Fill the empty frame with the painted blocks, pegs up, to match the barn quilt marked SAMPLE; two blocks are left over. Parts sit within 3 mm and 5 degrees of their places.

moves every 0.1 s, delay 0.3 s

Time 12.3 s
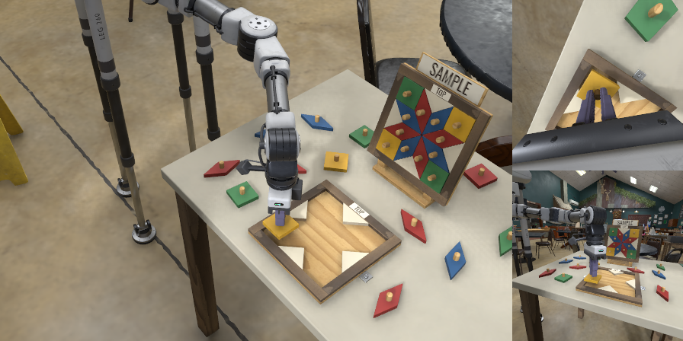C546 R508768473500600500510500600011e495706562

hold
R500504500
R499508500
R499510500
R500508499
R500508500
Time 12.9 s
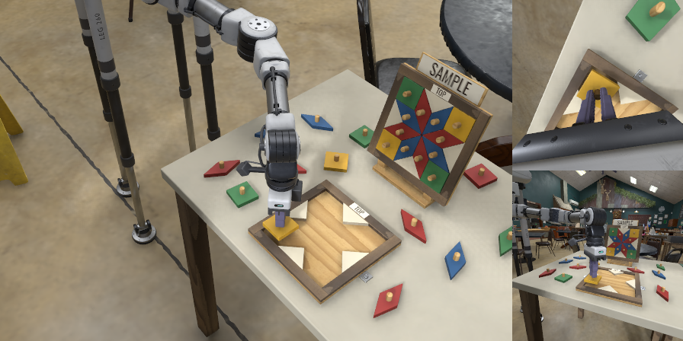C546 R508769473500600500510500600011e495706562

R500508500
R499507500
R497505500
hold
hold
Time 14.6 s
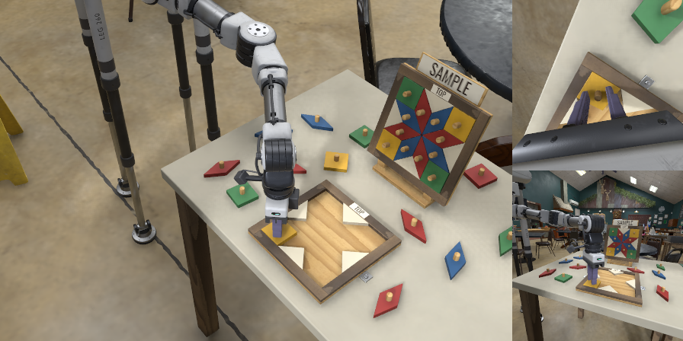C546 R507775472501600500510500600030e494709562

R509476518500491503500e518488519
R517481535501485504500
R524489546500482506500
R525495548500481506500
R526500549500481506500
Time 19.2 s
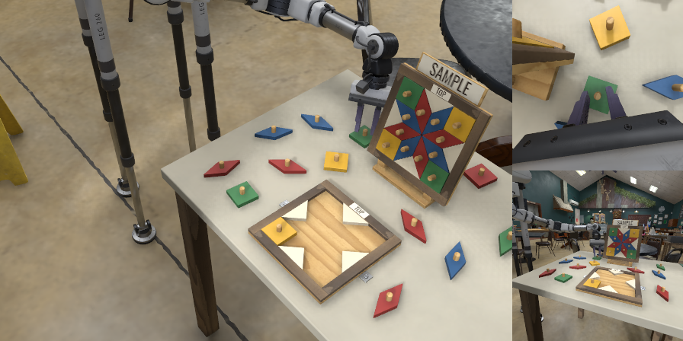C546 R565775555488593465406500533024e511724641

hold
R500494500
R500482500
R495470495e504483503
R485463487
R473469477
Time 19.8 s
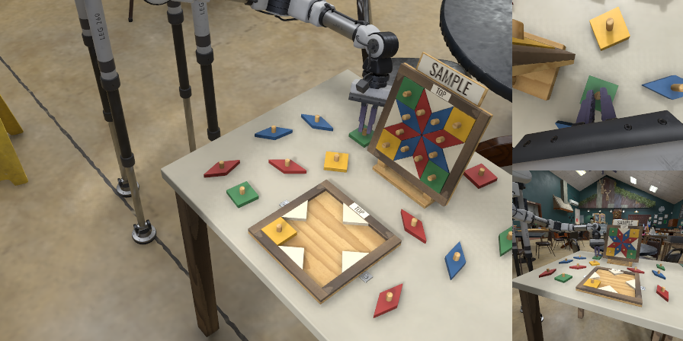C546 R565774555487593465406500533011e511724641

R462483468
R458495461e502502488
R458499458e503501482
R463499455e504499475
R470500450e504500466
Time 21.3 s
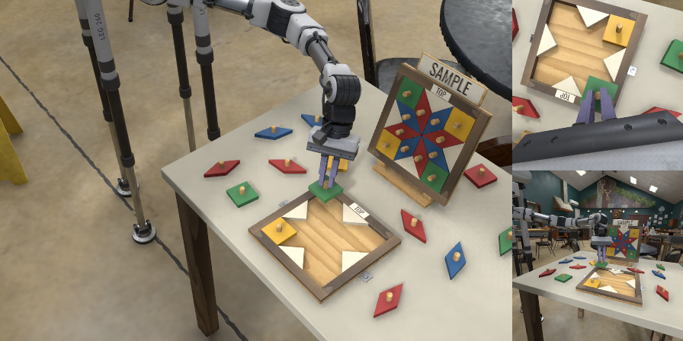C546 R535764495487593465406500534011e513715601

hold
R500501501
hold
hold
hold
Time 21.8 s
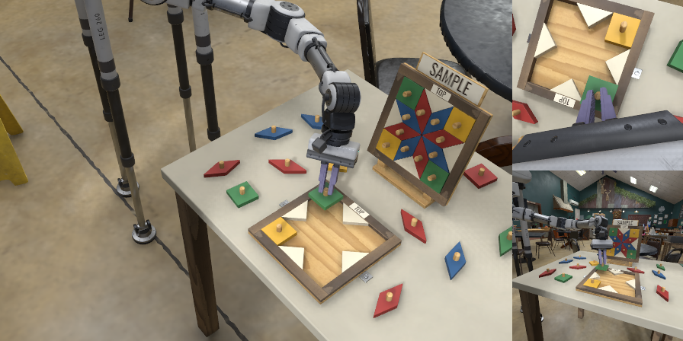C546 R535767494488593465406500534011e512717599

R501504500
R501507501
R500509501
R500508500
R500508500
R500508500
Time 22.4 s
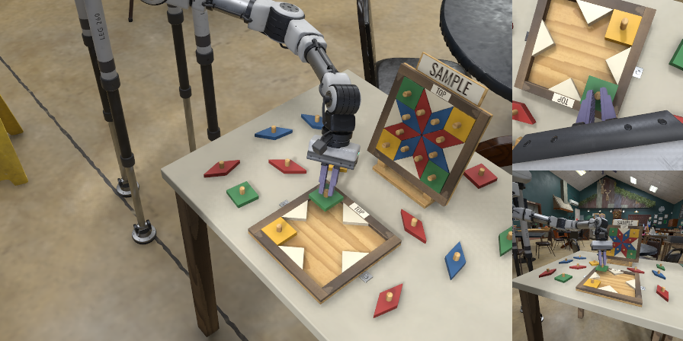C546 R536769494488593465406500534011e512718599

R500507502
R501505503
R501503503
hold
hold
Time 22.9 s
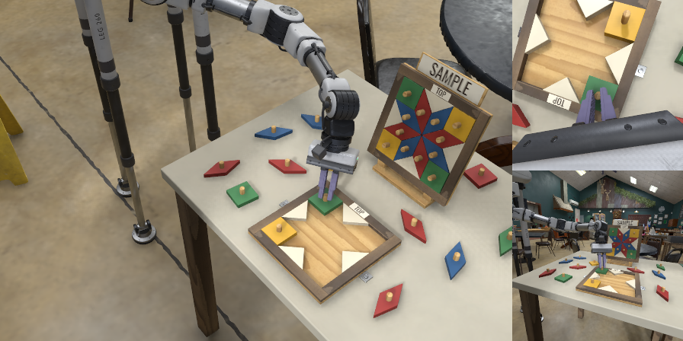C546 R535773495488593465406500534011e511720600

R500501501501500500519
hold
hold
hold
R500500500500500500500
R500500500
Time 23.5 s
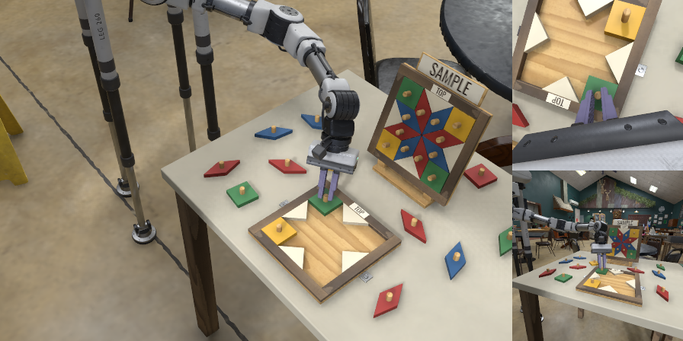C546 R536773495488593465406500534021e511721600

R500494502
R500483504e504489505
R502477517502502499500
R504480537504505498500
R506488553505508498500
R507495559505509498500e506498546
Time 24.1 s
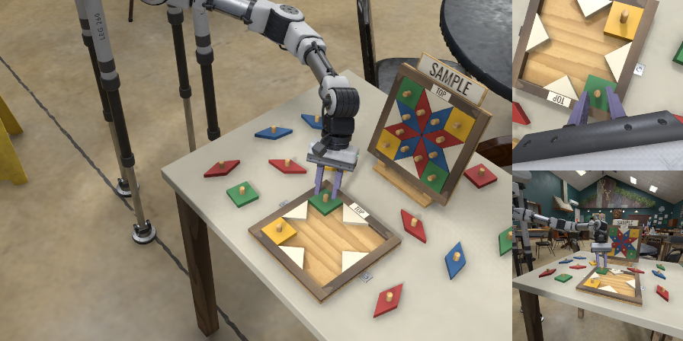C546 R536770496488593465406500534030e512719601

R507500560506509498500e504495546
R507501561506508498500
R507501561506508497500
R507501561506509497500
R510501560506509497500e495495542
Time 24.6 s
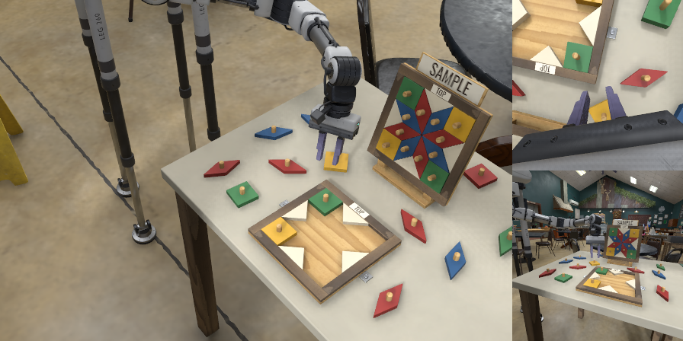C546 R538765521488596474411501545030e515716621

R516501559506509497500e494492539
R527501552506508497500e495490529
R540500540505508497500e499489512
R551501527505509496500e503487496
R557501516505509495500e507488480
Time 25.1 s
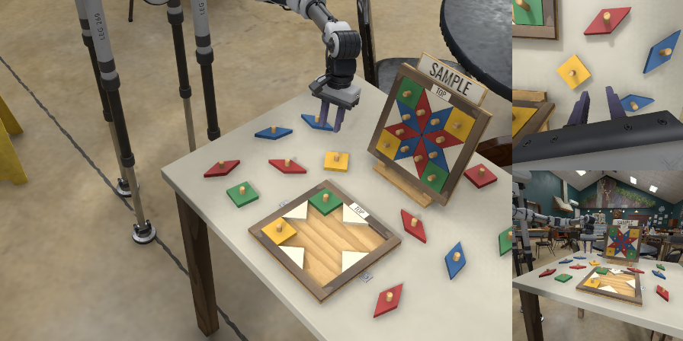C546 R542765551490598485418501558030e513714643

R559501511505508495500e509488470
R560503509505508495500e508489465
R555504508504508495500e506492465
R546506505503507495500e505494466
R532506503502504496500
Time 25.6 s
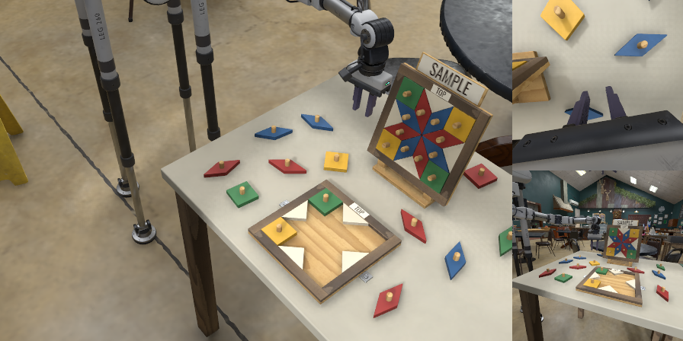C546 R567765566495600495428500569030e514709640

R516507501
R504507500
R500505500
R500502500
hold
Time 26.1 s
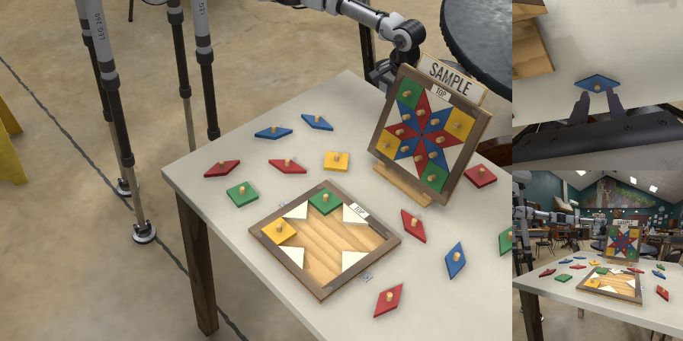C546 R587768569500600500435500576030e516706626

hold
R500507500
R500513500
R500517500
R501515500
R501511500
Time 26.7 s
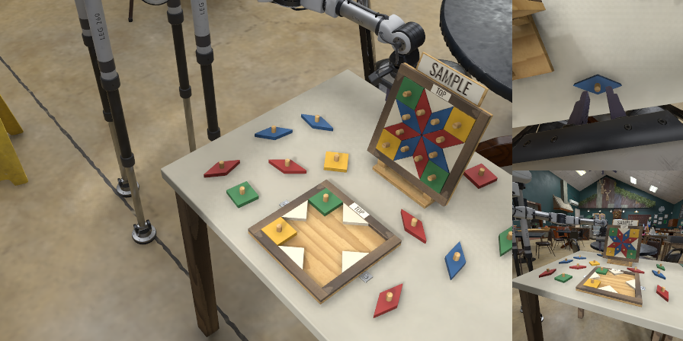C546 R587770569500600500435500576030e516707626

R500506499
hold
hold
R500500500500500500470
hold
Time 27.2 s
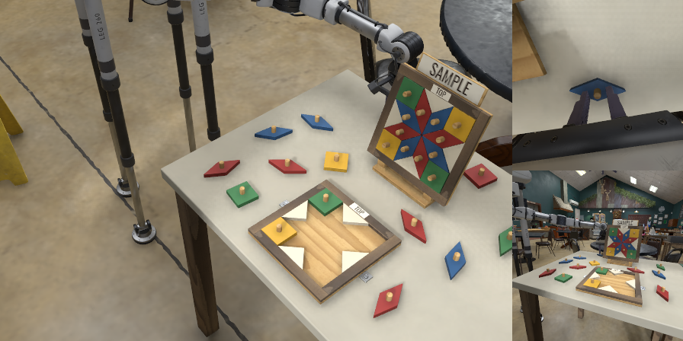C546 R587777569500600500435500576030e516711625

hold
hold
hold
hold
R500498500
R500488500
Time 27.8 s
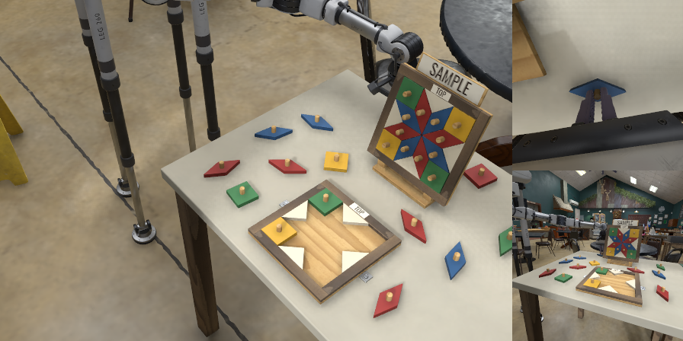C546 R587777569500600500435500576012e516711625

R499475501
R494464507500501500500e502482515
R487462511500502500500e500481526
R472474502500503501500e498488528
R457490487500503501500e497499523
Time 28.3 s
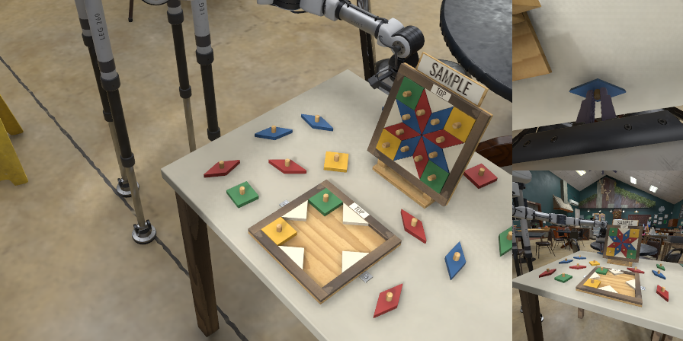C546 R586770569500600500435500576011e516709626

R451499474500503501500e498504512
R452501468500502501500e500504500
R453501465500502501500e501503493
R454501463500503501500e501503489
R455501461500503500500e502502483
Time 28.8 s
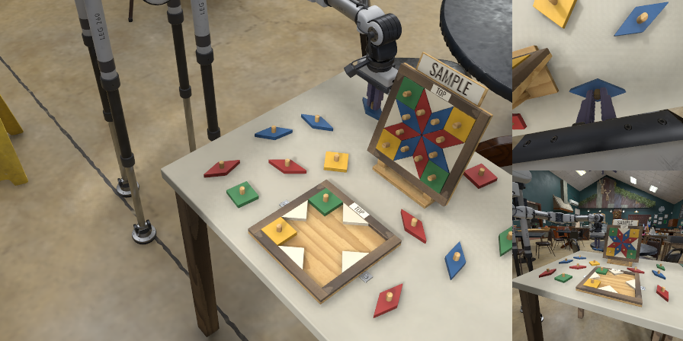C546 R569761564501600500439501579011e515704637

R459500459500503500500e502503477
R465500455e502502468
R471500450500502501500e501500459
R478500446500503501500e499498452
R483500445500503500500e496498450
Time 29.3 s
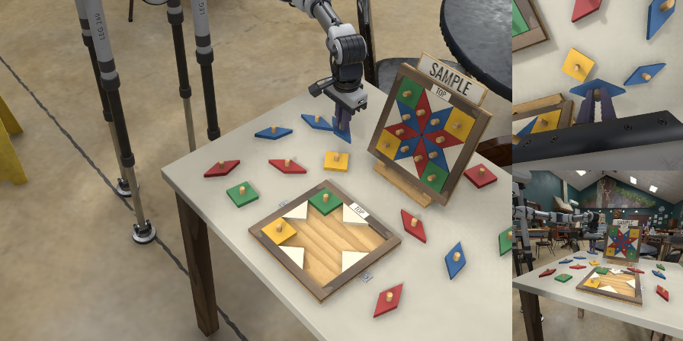C546 R547761544501600500442500582011e516706630

R485500444499503499500e493498448
R485500444e490496446
R486500444499502500500
R486500444500503500500
R486501444500503499500
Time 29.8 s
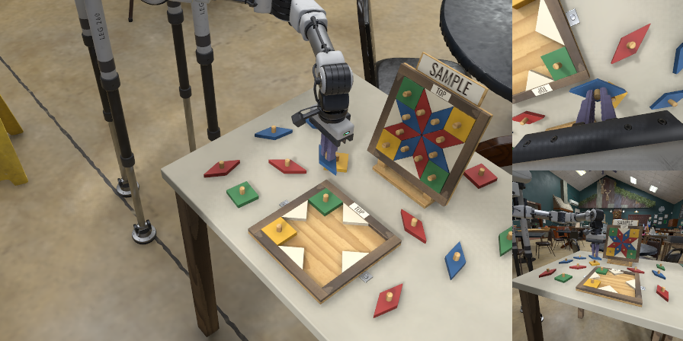C546 R537762516500600500446500584011e515705606

R487503447499503499500
R490509459
R494514473
R498513487
R500509496
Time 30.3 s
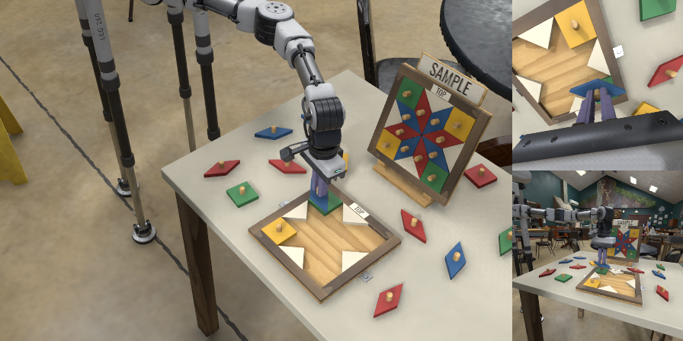C546 R531763488500600500450500586011e505704576

R501505500
R500503500
R500502500
hold
hold
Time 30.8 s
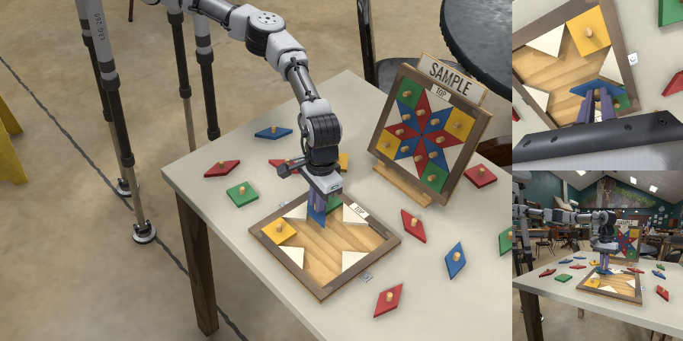C546 R530768483500600500450500587011e500706568

hold
R500505500
R501511500e499501498
R501515500
R500513500
R498510501
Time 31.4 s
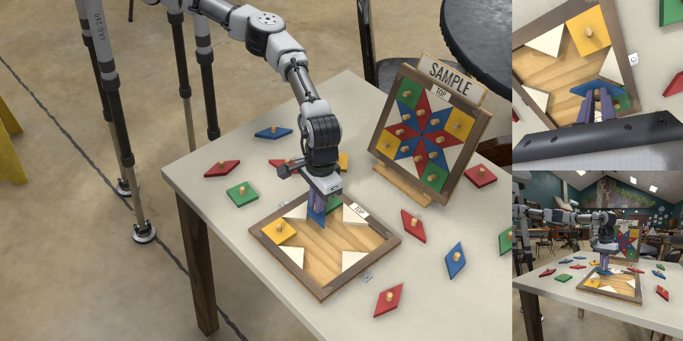C546 R530769483500600500450500587011e499707568

R498506502
hold
R500501502
R500500501
hold
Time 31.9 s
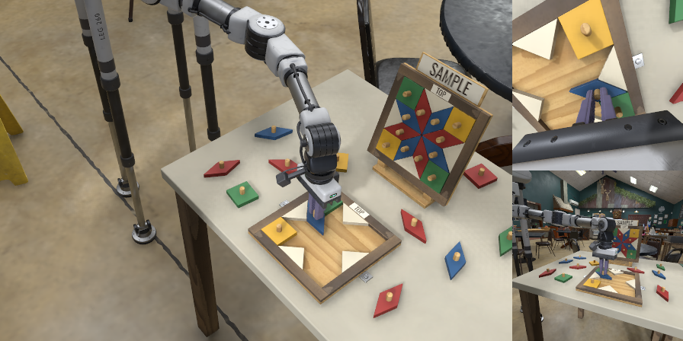C546 R529774483500600500450500587011e499709568

R500500499500500500519
hold
hold
hold
hold
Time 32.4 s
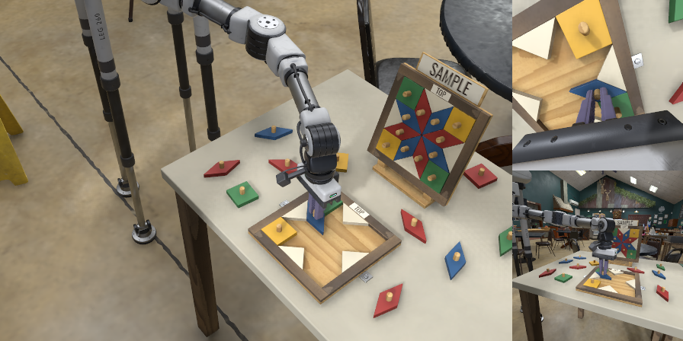C546 R529775484500600500450500587011e500709569

hold
R500498501
R500490501
R498482504500501500500
R492480516500506500500
R487483531501511500500
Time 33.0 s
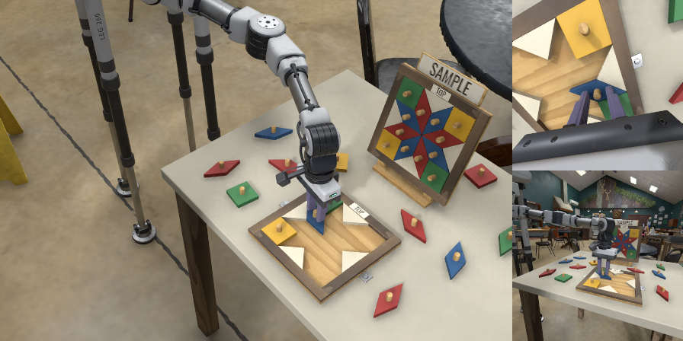C546 R529774484500600500450500586030e500709569

R484489541500514500500e527499548
R481495544500515500500e524499550
R481499543501514501500e518502546
R482501540501513501500e514502540
R487500530501510501500
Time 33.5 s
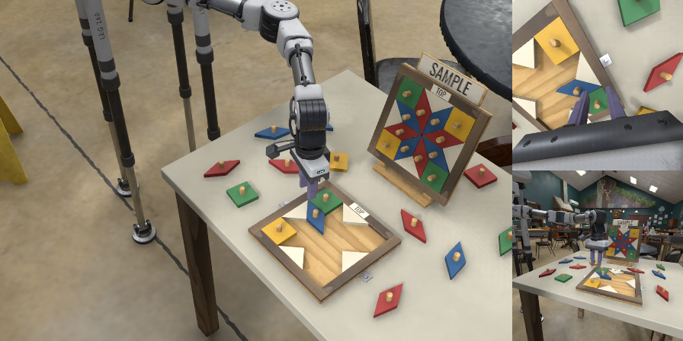C546 R524766496501600499464501593030e508707583

R491501522501507501500
R495500511
R498501504500501500500
hold
hold
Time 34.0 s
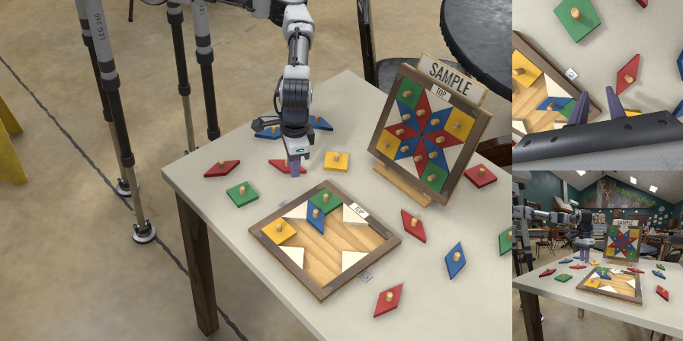C546 R516766512500600500481500598030e514707601

hold
B500499501
B501498502
B501496503
B502494505
B502492507
B503490508
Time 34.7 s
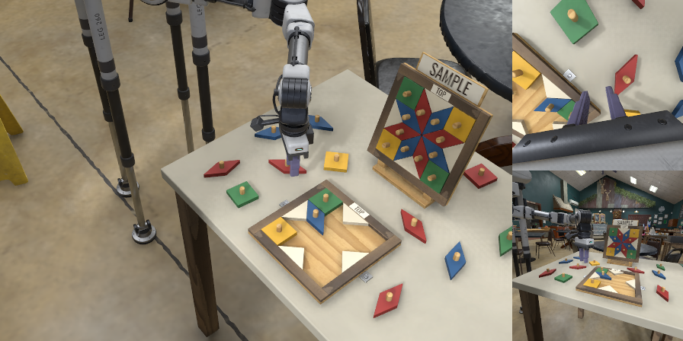C546 R516766512500600500481500598030e514708603

B503488509
B504486511
B504485513
B505483514
B506482515
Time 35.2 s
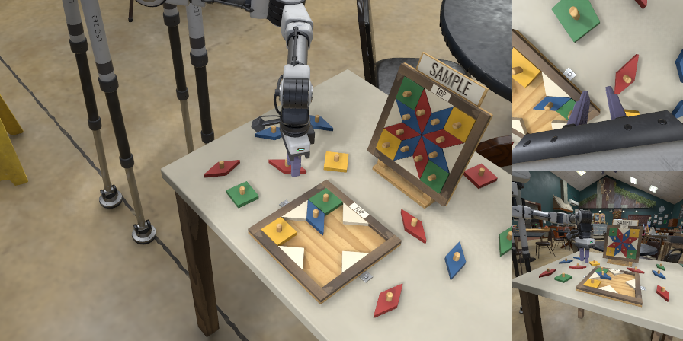C546 R517766512500600500479500598030e513708602

B506480516
B506478518
B507476519
B508475521
B508474522
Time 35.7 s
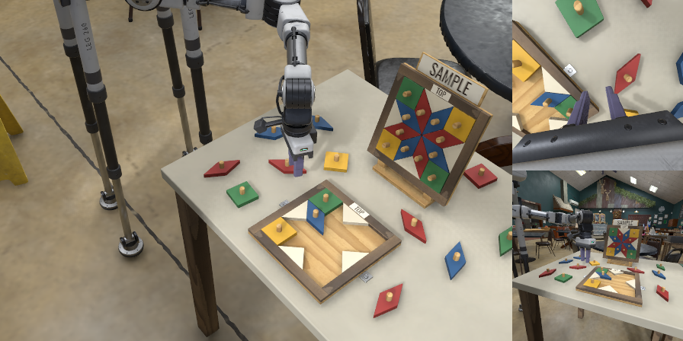C546 R518766512500600500474500597030e510708602

B508472523
B509470524
B510469526
B510468527
B510466528
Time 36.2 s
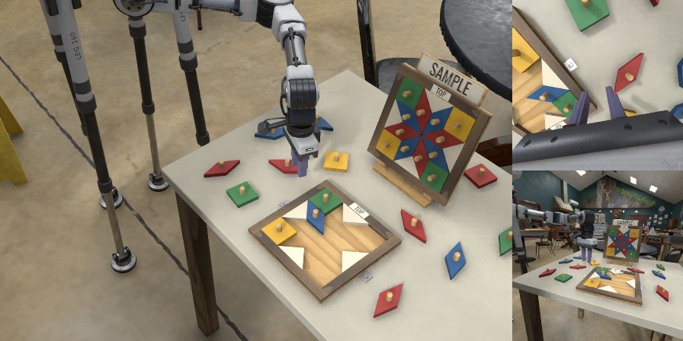C546 R520766512500600500467500594030e505708601

B511465529
B511464530
B512463531
B512461532
B512460533
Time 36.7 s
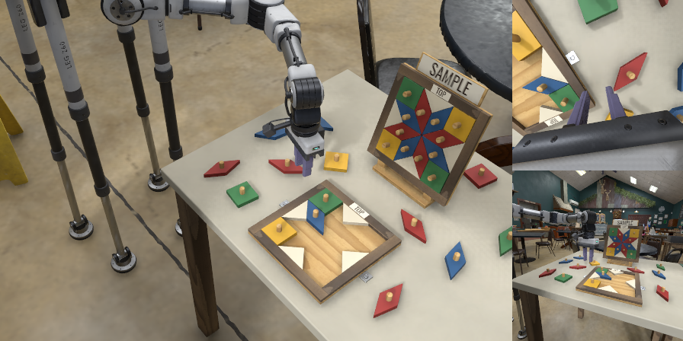C546 R523766512500600500458500591030e499708599

B512459533
B513458534
B514457535
B514457537
B514456537
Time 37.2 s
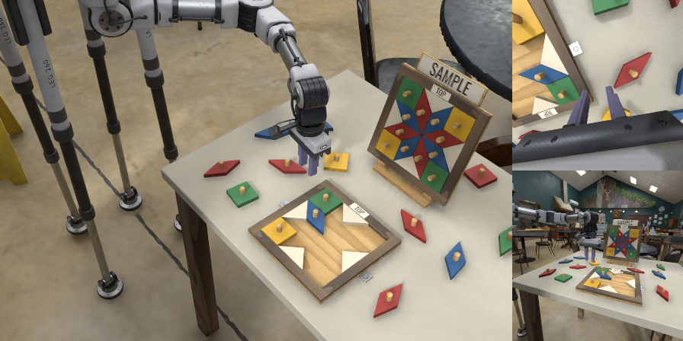C546 R526766513500600500448500585030e492708596

B514455537
B514454538
B515453539
B515453539
B515453539
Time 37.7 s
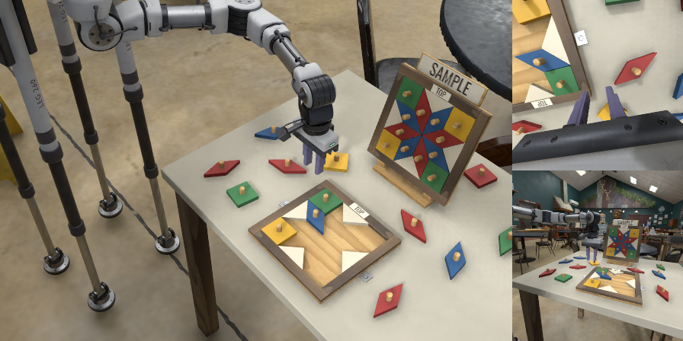C546 R529766514500600500437500578030e485708592

B515452539
B516452540
B516451540
B516451541
B515451541
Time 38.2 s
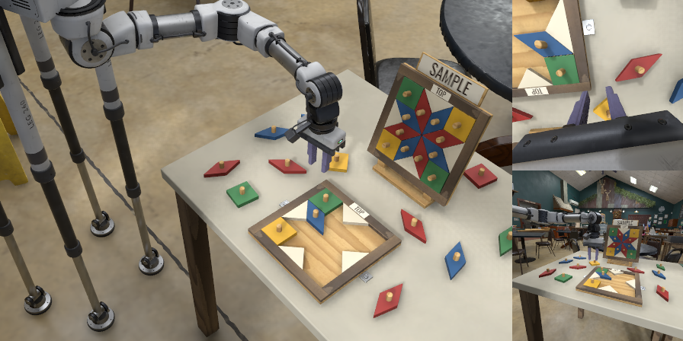C546 R532766515500600500427500568030e477708587

B515451541
B515451540
B516451540
B516451540
B516451541
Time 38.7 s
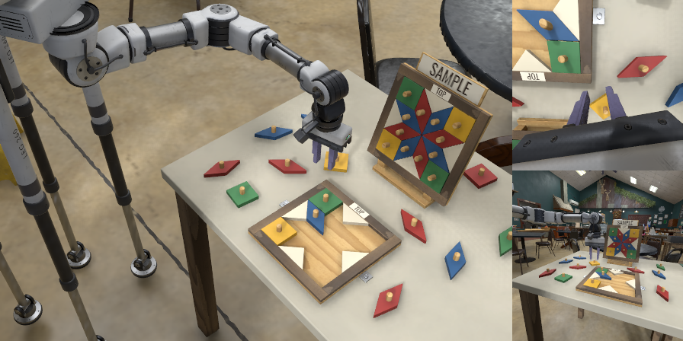C546 R535766517500600500418500557030e471708580

B515452541
B515452540
B515452539
B515452539
B515453539
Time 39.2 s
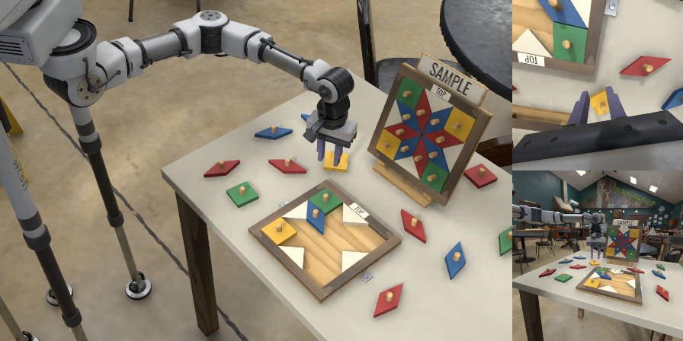C546 R538766520500600500410500544030e465708572

B515454539
B515455538
B514455537
B514455536
B514456536
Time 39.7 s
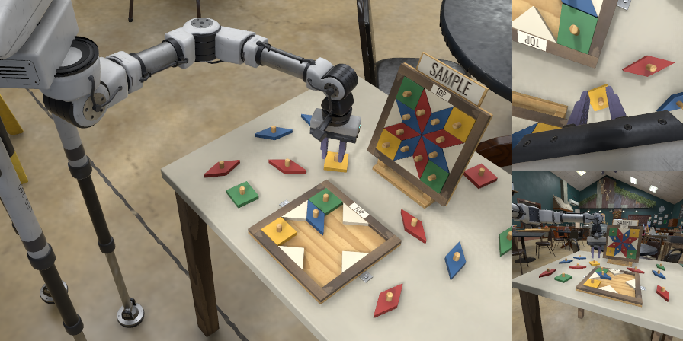C546 R541766522500600500405500531030e461708564

B514457536
B513459535
B512460534
B512461532
B512461532
